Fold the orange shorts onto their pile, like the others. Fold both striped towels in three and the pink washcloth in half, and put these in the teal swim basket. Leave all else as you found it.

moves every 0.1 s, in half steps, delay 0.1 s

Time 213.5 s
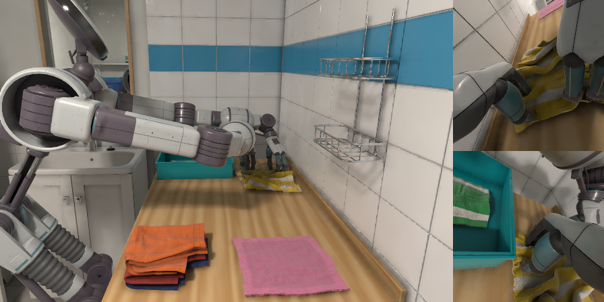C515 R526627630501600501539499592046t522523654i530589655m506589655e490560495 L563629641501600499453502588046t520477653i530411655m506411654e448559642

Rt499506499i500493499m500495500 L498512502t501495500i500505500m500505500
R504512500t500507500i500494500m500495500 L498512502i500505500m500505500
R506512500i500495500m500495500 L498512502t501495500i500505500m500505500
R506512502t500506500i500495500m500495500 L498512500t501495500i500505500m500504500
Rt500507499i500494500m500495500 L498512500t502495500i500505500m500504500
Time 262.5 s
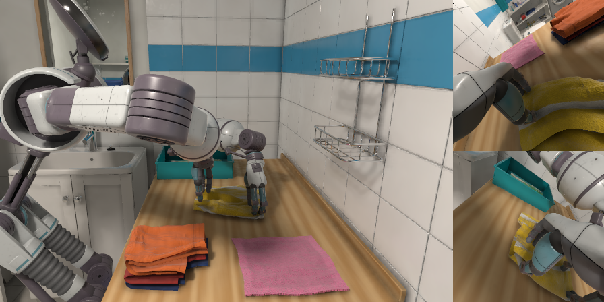C515 R477614532500600500515500599056t521520653i530596654m506596654e470519399 L526626525500600500479500598056t521480653i529404655m506404655e449571634

R501484524500502500500 L503478488500502500500
R503484528500502500500e517486525 L502470494
R503486530500504500500 L502468500
R505486532 L501462512500502500500
R505490530500502500500 L499462522
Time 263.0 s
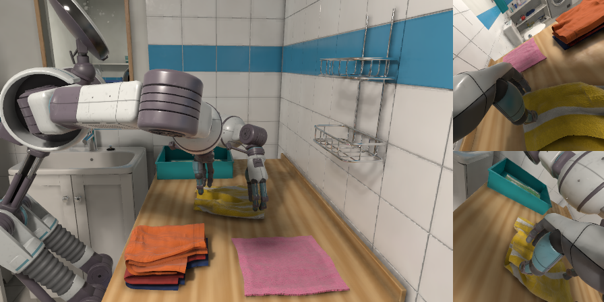C515 R478610539500600500517500598056t521520653i530596654m506596654e474516405 L527619523500600500480500598056t521480653i529404655m506404655e451568633

R505492530500502500500 L499464532500502500500
R503494530500504500500 L498468536500504500500
R501496528 L498474538e489482528
R501500526 L498484538500502500500
R503500526500502500500 L498492538500502500500
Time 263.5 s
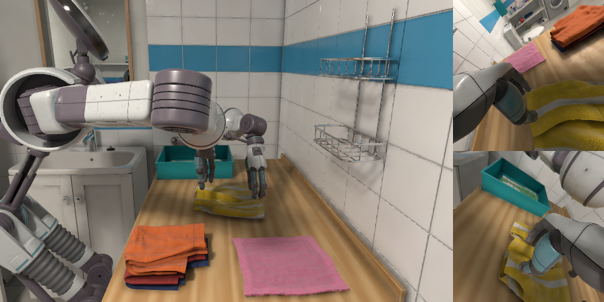C515 R479608546500600500520500598056t521520653i530596654m506596654e478516412 L526611532500600500482500598056t521480653i529404655m506404655e449564638

R503500528 L498498536500504500500
R503500526e515498529 L498500538500504502500
R503502524500502500500e513498525 L498500538500504502500e485498519
R503500524e511500523 L496500540e485494519
R503494524502502498500e509498520 L498494540500502498500
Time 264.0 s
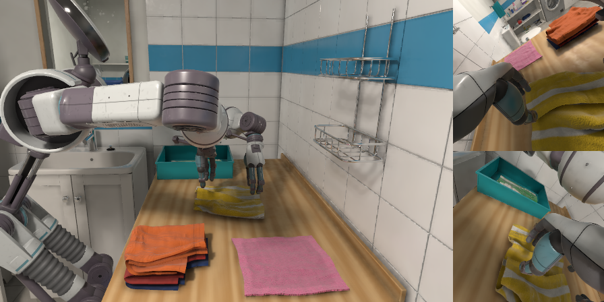C515 R480608553499600499521501598056t521520653i530596654m506596654e482517418 L526611541500600500485500599056t521480653i529404655m506404655e446564643

R499506522 L494506538500504500500
R503500522 L498500536
R503502520500502500500 L496506536
R501500518500502500500 L499502532500502500500
R499498512 L499498520
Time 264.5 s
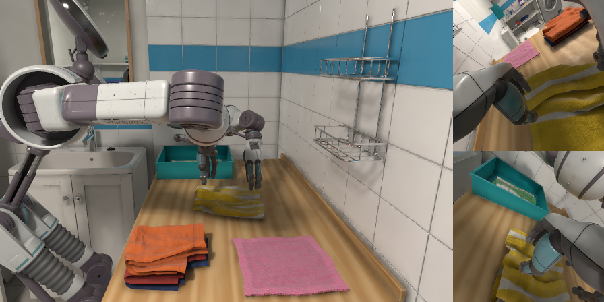C515 R480608558500600500522500597056t521520653i530596654m506596654e484517424 L525611551500600500487500599056t521480653i529404655m506404655e441562648

R500500504
hold
L500500498
Rt500501500 Lt500499500i500502500m500501500
R500502500t500505500i500496500m500497500 L498502502i500501500
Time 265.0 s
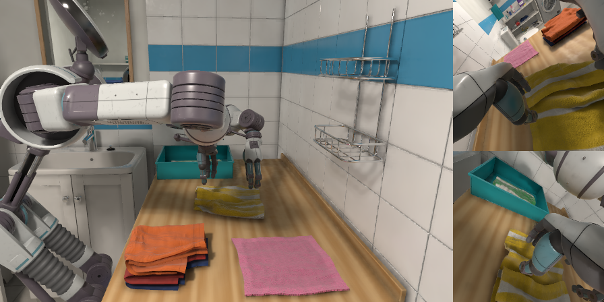C515 R480608559500600500523500597056t521520653i530596654m506596654e485517425 L525611552500600500488500599056t521480653i529404655m506404655e440562649

R502506500m500496501 L496502504500502502500t500494499i500505499m500502499
R502512500500498500500t500504500i500496501m500496501 L496506506500504502500t500498500i500502500m500502500
R504516500500496500500t500501500i500499500m499500500 L496508506500506500500t500497500i500503500
R504518500t500508499i500495499m500498499 L494510508500508500500t500501500i500499500
R506518498500496500500t500501500i500498500m500498500 L494510508500508500500
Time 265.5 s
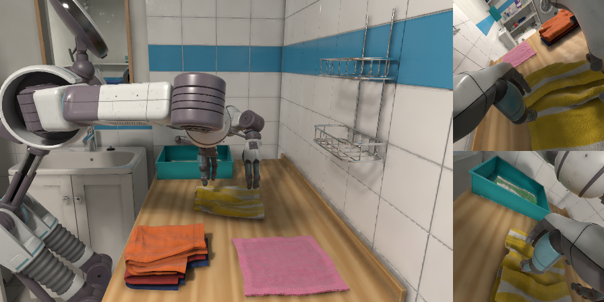C515 R481611559500600500521500598047t522525653i530592655m506593655e485518425 L524612553500600500491500600049t521476653i529408655m506406654e440563650

R504520500t500504499i500497500m500497500 L494514508500508500500t500501500
R502522500500496500500t500497500i500501500m500499500 L494516508502508500500
R500524500500496500500i500501500 L494518508502508500500
R502524500 L494518506500508500500
R502524500500498500500 L494520504500508502500
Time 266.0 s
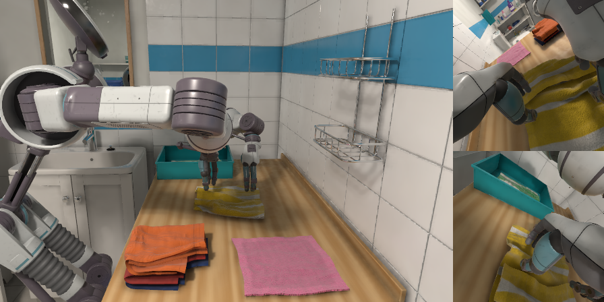C515 R481616559500600500518500598043t522526653i530590654m506590654e486521426 L522616555500600501498499600051t521477653i529407654m506406654e439565650

R500524500500498500500 L496520504500508502500
R500522500 L498520502500506500500
R500522500 L498520502500504500500
R500518500500498500500 L498520502
R500518500 L498520502500502500500
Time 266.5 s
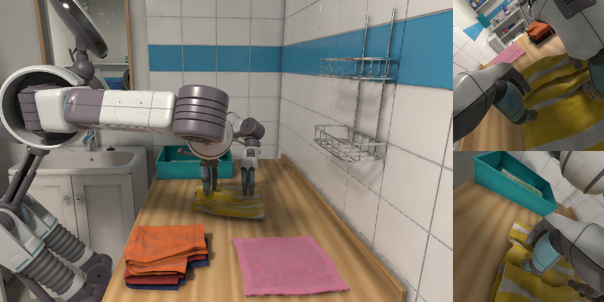C515 R482622559500600500517500599044t522526653i530590654m506590654e486525427 L521621556500600500504500600051t521477653i529407654m506406654e438567649

R500516500e502504504 L500518502500502500500
R500514500 L500514500500504500500
L500508500
R500504498
L500500500
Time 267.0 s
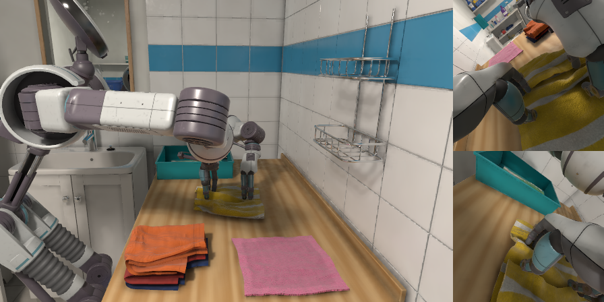C515 R482625559500600500516500599044t522526653i530590654m506590654e487526428 L521625556499600500506500600051t521477653i529407654m506406654e438569648

hold
hold
Rt500502500i500498500m500498500 L500502500
Rt500504500i500495500m500495500 L500504500
Rt500504500 L500508500
R500502502t500504500i500495500m500495500 L500508502
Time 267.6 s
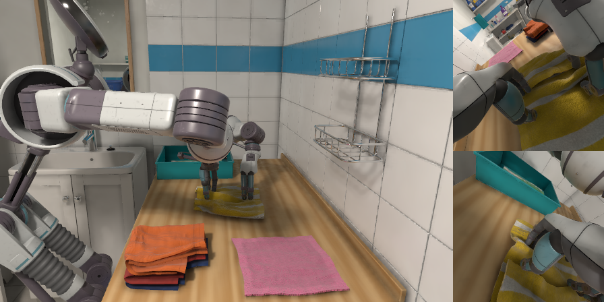C515 R482625559500600500516500599038t522528653i530587654m506587654e487526428 L521625556499600500506500600051t521477653i529407654m506406654e438569648

Rt500503500i500495500m500495500 L500510502e498498504
Rt500503500i500495500m500495500 L500510502
R502500500t500503500i500495500m500495500 L500510502
Rt500503500i500495500m500495500 L500508502500498498500
R500502500t499504500i500495500m500495500 L500508502
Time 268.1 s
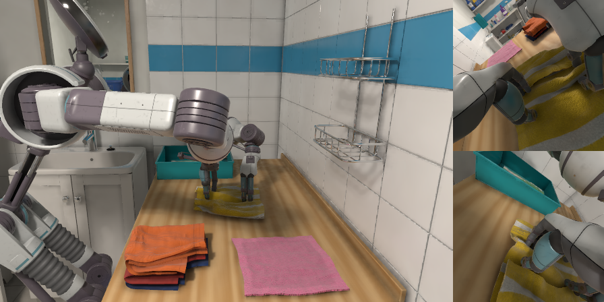C515 R482625559500600500516500599026t522533653i530579655m506579654e487527428 L521627557499600500506500600051t521477653i529407654m506406654e438570648

R500502500500498500500t499504500i500495500m500495500 L500506502
Rt500504500i500495500m500495500 Lm500501500
Rt500504500i500495500m500495500
Rt500504500i500495500m500495500
Rt500504500i500495500m500495500
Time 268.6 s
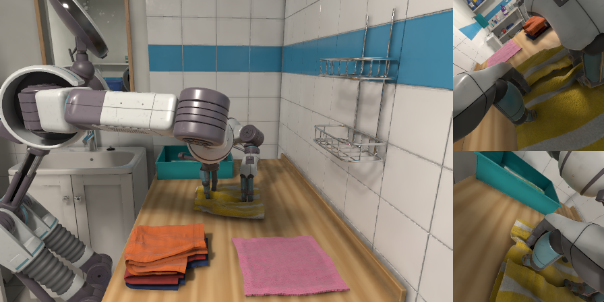C515 R482626559500600500515500599012t521539653i530572655m506571654e487527428 L521628557500600500505500600051t521477653i529407654m506406654e437570648

Rt500504500i500494500m500495500
Rt500504500i500494500m500495500
Rt500505500i500494499m500495500
Rt500506500i500493499m500494500
Rt500504499i500496499m500499499
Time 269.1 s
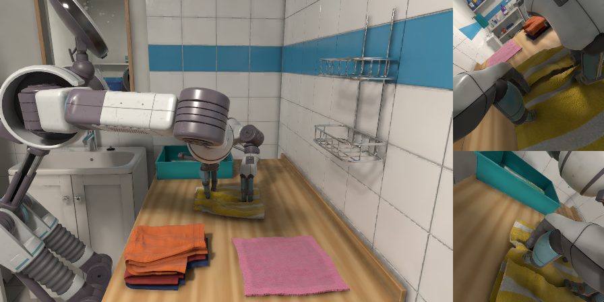C515 R482626559500600500515500599003t521542654i530566655m506565655e487527428 L521628557500600500505500600051t521477653i529407654m506406654e437570648

Rt501514496i499489496m500495497
Rt502524492i499483494m501492496
Rt503531489i499479491m501489495 Lm500501500
hold
hold
hold
